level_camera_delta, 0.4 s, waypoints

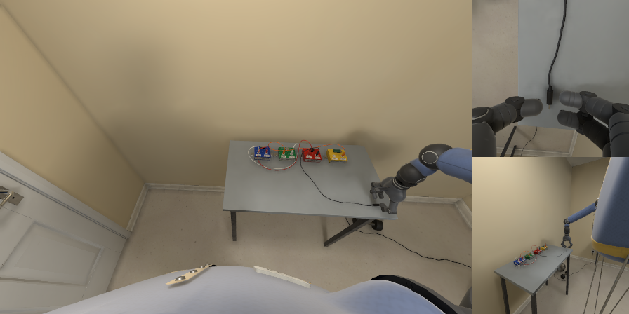R 696 862 377, 12 99 0, 1 0 100, 21, tips 0 -22 159, 15 21 160, -15 21 160. Base. Camera 907, -1 80 61, 100 1 0

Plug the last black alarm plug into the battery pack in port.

R499541499500499500499t500499500i500500500m500499500 B500500500
